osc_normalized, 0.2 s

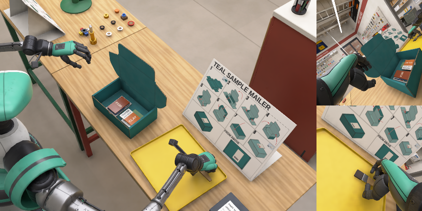R 580 -450 833, 1 0 -100, 99 -15 1, 21, tips 16 21 106, 17 72 107, 6 44 74, -10 40 66, -22 39 60. L 491 173 1035, 44 -35 -82, -64 52 -57, 37, tips 15 -21 124, 21 -73 125, 4 -73 125, -12 -73 121, -27 -75 109. Base. Camera 20 -780 2048, 43 44 -79, 72 -69 0

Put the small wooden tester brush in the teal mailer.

[-0.003, 0.002, -0.048, 0.000, 0.000, -0.004, 0.55, 0.000, 0.000, 0.000, 0.000, 0.000, 0.000, 0.000, 0.000, 0.000, 0.000, 0.000, 0.000, 0.000, 0.000, 0.000, 0.000, 0.000, 0.000, 0.000, 0.000, 0.000, 0.22, 0.000, 0.000, 0.000, 0.000, 0.000, 0.000, 0.000, 0.000, 0.000, 0.000, 0.000, 0.000, 0.000, 0.000, 0.000, 0.000, 0.000, 0.000]
